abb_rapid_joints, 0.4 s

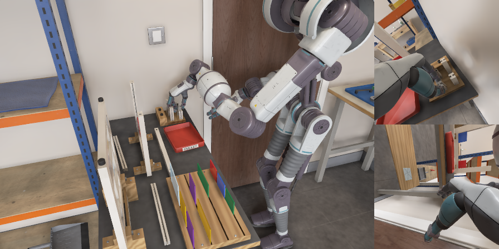R joints -39 6 -5 134 -28 -38 -25, 299 -269 -20, 37 -63 -69, 86 52 -1, 119, tips 21 -14 152, 30 130 154, 6 130 154. L joints 43 1 -69 95 -1 -96 78, 537 -250 45, 0 -6 -100, -99 -14 1, 20, tips 31 -37 155, 31 -71 155, 6 -84 154. Torso joints 568. Base. Camera 643 1110 774, -9 -85 -53, -99 13 -4
T_ROB_R: MoveAbsJ [-38.5,6.3,-4.8,134.2,-28.0,-37.8,-25.3], vmax, fine, tool0;
T_ROB_R: g_MoveTo 119.0;
T_ROB_R: Set_thumb [21.4,-13.7,151.9];
T_ROB_R: Set_index [29.9,129.7,153.6];
T_ROB_R: Set_middle [5.8,130.3,154.5];
T_ROB_L: MoveAbsJ [42.5,0.6,-69.5,95.2,-1.5,-96.2,77.5], vmax, fine, tool0;
T_ROB_L: g_MoveTo 20.1;
T_ROB_L: Set_thumb [30.6,-36.8,155.5];
T_ROB_L: Set_index [31.2,-70.5,155.1];
T_ROB_L: Set_middle [6.0,-84.2,154.0];
Set_torso [568.1];
Set_base [0.0,0.0,0.0];

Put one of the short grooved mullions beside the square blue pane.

T_ROB_R: MoveAbsJ [-38.5,6.3,-4.7,134.2,-28.0,-37.8,-25.3], vmax, fine, tool0;
T_ROB_R: Set_thumb [21.2,-13.5,151.9];
T_ROB_R: Set_index [30.0,129.5,153.6];
T_ROB_R: Set_middle [5.7,130.2,154.5];
T_ROB_L: MoveAbsJ [42.7,0.5,-69.3,95.4,-1.4,-96.6,77.3], vmax, fine, tool0;
T_ROB_L: g_MoveTo 7.4;
T_ROB_L: Set_thumb [28.4,-47.8,150.1];
T_ROB_L: Set_index [29.1,-52.8,147.1];
T_ROB_L: Set_middle [5.7,-84.9,154.8];
Set_base [-0.1,0.0,0.0];
